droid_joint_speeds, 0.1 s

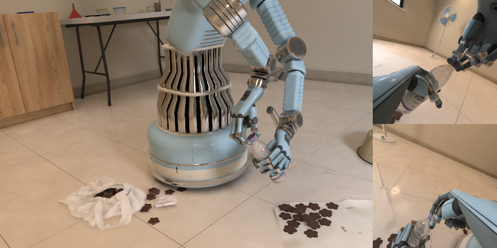R joints 94 50 -110 117 -124 86 35, 455 -192 331, 29 27 -92, -26 -90 -35, 23, tips 15 72 126, 25 111 127, 7 111 127, -9 63 68, -20 61 60. L joints 65 18 -92 45 26 31 83, 461 -170 227, -58 -62 -53, -74 67 3, 16, tips 15 -65 128, 25 -102 127, 7 -92 128, -11 -107 122, -28 -126 107. Torso joints 23. Camera 1053 -1039 739, -69 64 -32, 70 71 -7

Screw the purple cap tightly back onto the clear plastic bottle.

[-0.20, 0.49, 0.66, -0.67, 1.51, -0.61, -0.48, 0.93, 0.000, 0.000, 0.000, 0.000, 0.000, 0.000, 0.000, 0.000, 0.000, 0.001, -0.001, -0.017, 0.000, 0.000, 0.000, 0.00, 0.00, 0.00, 0.00, 0.00, 0.00, 0.00, 0.98, 0.000, 0.000, 0.000, 0.000, 0.000, 0.000, 0.000, 0.000, 0.000, 0.000, 0.000, 0.000, 0.000, 0.000, 0.000, 0.000]
